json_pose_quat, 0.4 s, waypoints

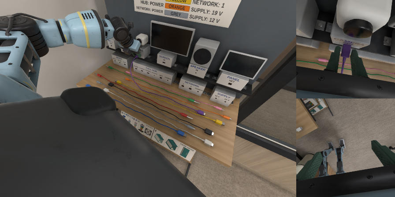R 433 -276 307, 0 0 -100, 0 -100 0, 110. L 591 553 140, 54 13 -83, 24 -97 0, 24. Base. Head 44 50. Camera 174 54 511, 46 45 -77, 70 -71 0
{"right": {"position": [0.433, -0.276, 0.307], "rotation": [0.000, -1.000, 0.000, 0.000], "gripper": 0.110}, "left": {"position": [0.591, 0.553, 0.140], "rotation": [0.034, -0.949, -0.116, -0.290], "gripper": 0.024}, "base": [0.000, 0.000, 0.000], "head": [0.774, 0.873]}

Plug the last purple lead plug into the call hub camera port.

{"right": {"position": [0.433, -0.276, 0.306]}, "left": {"position": [0.578, 0.546, 0.154], "rotation": [0.035, -0.949, -0.111, -0.292]}, "head": [0.772, 0.873]}
